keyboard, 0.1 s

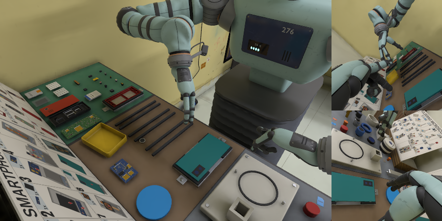R 59 380 464, 1 100 1, 11 1 -99, 81, tips 13 -10 103, 18 89 104, 3 90 105. L 211 372 301, -33 90 29, 75 44 -49, 0, tips 41 -74 76, 12 -54 107, 5 -37 63. Base. Camera 537, 0 64 77, 100 -1 0

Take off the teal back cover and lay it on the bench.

R> f2 L> f1
